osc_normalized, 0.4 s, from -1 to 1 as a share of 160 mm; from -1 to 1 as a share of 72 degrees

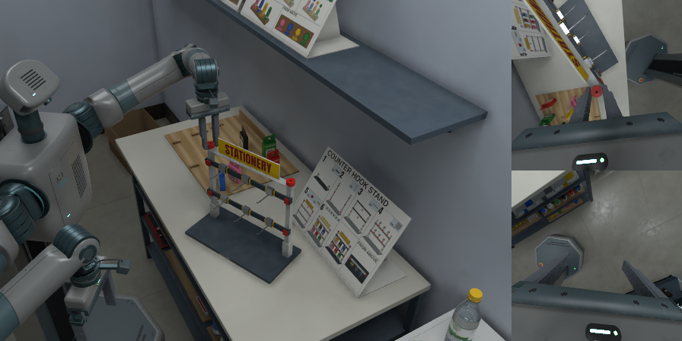R 354 -409 1014, 0 0 -100, 0 -100 0, 128. L 485 261 1084, 0 0 -100, -83 -56 0, 27. Base. Camera 800 -1083 1999, -10 80 -60, 99 12 0

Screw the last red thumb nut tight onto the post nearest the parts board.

[0.000, 0.000, 0.000, 0.000, 0.000, 0.000, -1.00, 0.005, 0.003, 0.000, 0.005, 0.005, 0.000, 0.35, 0.000, 0.000, 0.000]
